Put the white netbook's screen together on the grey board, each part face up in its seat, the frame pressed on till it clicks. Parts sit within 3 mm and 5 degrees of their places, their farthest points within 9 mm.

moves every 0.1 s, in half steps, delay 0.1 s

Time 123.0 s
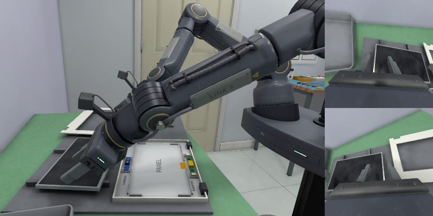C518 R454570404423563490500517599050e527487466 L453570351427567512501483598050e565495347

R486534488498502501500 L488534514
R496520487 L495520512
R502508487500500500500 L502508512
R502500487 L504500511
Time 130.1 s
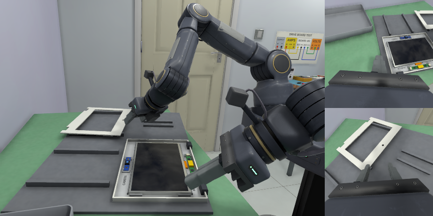C518 R476570429453568556581508558053e526487458 L513562333427567515520500598000e611468311

R475498533503536497500
R475498533503536497500
R477498533501536497500
R477498533501538497500
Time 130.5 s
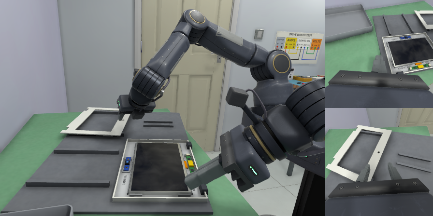C518 R470570436471568567594505535053e524493455 L513562333427567515520500598000e611468311

R476498531503538497500
R476496531503536497500
R478496530503536497500
R479496528503534497500
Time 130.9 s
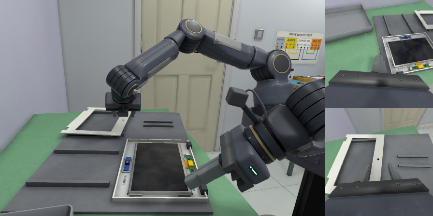C518 R465570442493567573600502508053e522501450 L513562333427567515520500598000e611468311

R486498517501522497500
hold
hold
R503498501
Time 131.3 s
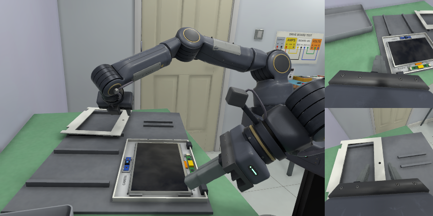C518 R463570444501567574600500498053e521506448 L513562333427567515520500598000e612468311

hold
hold
L501498502
L501498504
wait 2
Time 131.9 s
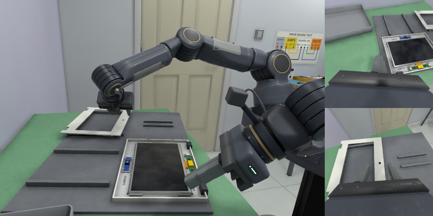C518 R463570444501567574600501499053e521506448 L513562333427567515520500598000e611468311

hold
R504512518
R502526533
R503532541
R502528533
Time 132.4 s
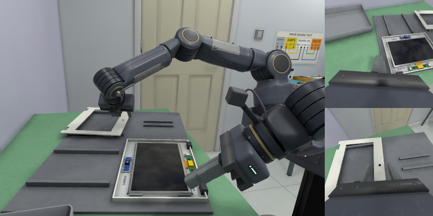C518 R463574449501567574600500499053e520507452 L513562333427567515520500598000e611468311

R503524522
R502520512
R502512506502500499500
hold
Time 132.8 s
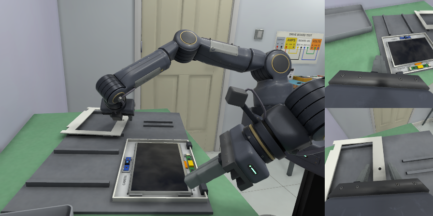C518 R463578453501567575600500499053e520508453 L513562333427567515520500598000e611468311

hold
R502498499501500502479
hold
hold
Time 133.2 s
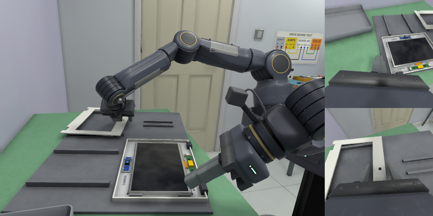C518 R463579453501566575600501499053e520509453 L513562333427567515520500598000e611468311

hold
hold
hold
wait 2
R503484501498500501504
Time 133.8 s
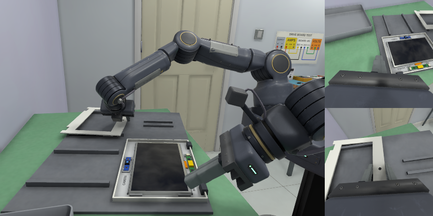C518 R463579453500566575600501499036e520509453 L513562333427567515520500598000e611468311

R503472501
R503464501500500500500
R502468499
R500478500
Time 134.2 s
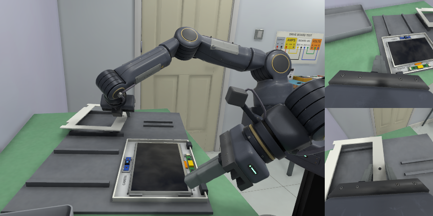C518 R463573453501566575600501499036e520505454 L513562333427567515520500598000e611468311

hold
R503496501
hold
hold
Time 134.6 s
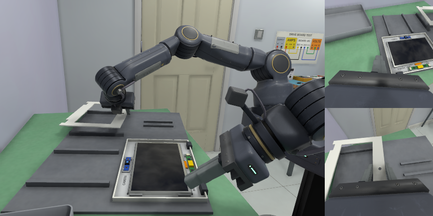C518 R463571453501566575600501499036e520504454 L513562333427567515520500598000e611468311

hold
R510498499500484500500
R518498498500468500500
R522494497500460500500e511456543
R520496498498460501500e513460540
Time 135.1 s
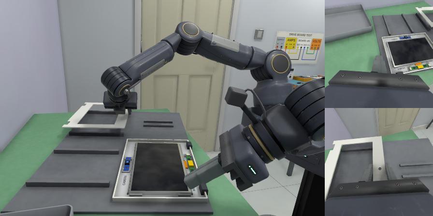C518 R465571452489566574599501514036e522497460 L513562333427567515520500598000e611468311

R518496496498460501500
R515496495500460500500
R513496494500460500500
R513496494500462500500
